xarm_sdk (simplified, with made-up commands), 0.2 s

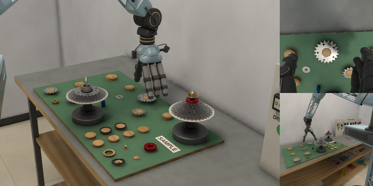R 687 470 85, 0 -2 -100, 22 -98 2, 151, tips 0 -90 177, 30 97 176, 0 85 179, -30 91 180. Camera 300 -976 740, 22 88 -42, 97 -24 1
arm.set_servo_cartesian([687.2, 470.3, 85.5, 178.9, 0.1, 12.7])
arm.set_gripper_position(845)
arm.move_thumb(0.0, -89.6, 176.9)
arm.move_index(30.3, 96.8, 176.4)
arm.move_middle(0.0, 85.0, 179.3)
arm.move_ring(-30.3, 90.8, 179.9)

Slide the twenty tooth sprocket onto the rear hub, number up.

arm.set_gripper_position(850)
arm.move_thumb(0.0, -92.3, 175.5)
arm.move_index(30.3, 90.4, 178.0)
arm.move_middle(0.0, 90.3, 178.2)
arm.move_ring(-30.3, 95.7, 176.2)
